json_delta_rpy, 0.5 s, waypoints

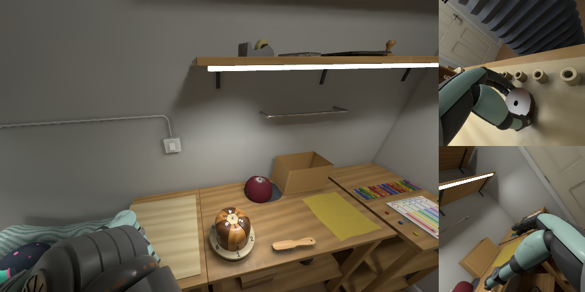R 318 -273 1076, 49 87 -2, 87 -49 6, 81, tips 13 -10 103, 18 89 104, 3 90 105. L 57 498 822, 0 0 -100, -33 94 0, 45, tips 12 -10 104, 18 -68 105, 3 -67 105. Base. Head 46 28. Camera 61 67 1540, 60 64 -48, 72 -69 -1

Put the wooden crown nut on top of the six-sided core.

{"right": {"position": {"x": 0.4, "y": 0.2, "z": 0.0}, "rotation": {"roll": 0.1, "pitch": 0.1, "yaw": 0.0}, "index": {"index_x": 0.0, "index_y": -0.1, "index_z": 0.0}}, "left": {"position": {"x": 21.4, "y": -6.6, "z": 35.0}, "rotation": {"roll": -1.7, "pitch": 1.0, "yaw": 7.5}, "grip": 0.37, "thumb": {"thumb_x": 1.2, "thumb_y": -20.0, "thumb_z": -3.0}, "index": {"index_x": -1.1, "index_y": 13.7, "index_z": -1.8}, "middle": {"middle_x": 0.2, "middle_y": 7.7, "middle_z": -1.6}}, "base": {"forward": -0.7, "left": 0.3, "turn_left": 0.0}, "head": {"pan": -0.1, "tilt": 0.0}}
